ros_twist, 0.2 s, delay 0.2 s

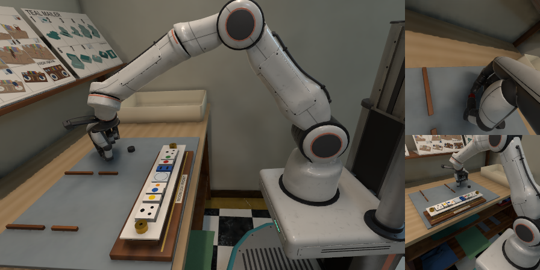R 752 -175 10, 0 0 -100, 64 -77 0, 1, tips 25 49 154, 26 82 156, 9 62 93, -14 58 84, -30 58 75. Base. Camera 371 519 429, 1 -90 -45, -100 2 -6

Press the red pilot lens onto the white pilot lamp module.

twist: {linear: {x: 0.000, y: 0.002, z: 0.063}, angular: {x: 0.00, y: 0.00, z: 0.00}}
gripper: {position: 0.000}
thumb: {thumb_x: 0.000, thumb_y: 0.000, thumb_z: 0.000}
index: {index_x: 0.000, index_y: 0.000, index_z: 0.000}
middle: {middle_x: 0.000, middle_y: 0.000, middle_z: 0.000}
ring: {ring_x: 0.004, ring_y: 0.007, ring_z: 0.001}
little: {little_x: 0.000, little_y: 0.000, little_z: 0.000}
cmd_vel: {linear: {x: 0.000, y: 0.000}, angular: {z: 0.00}}
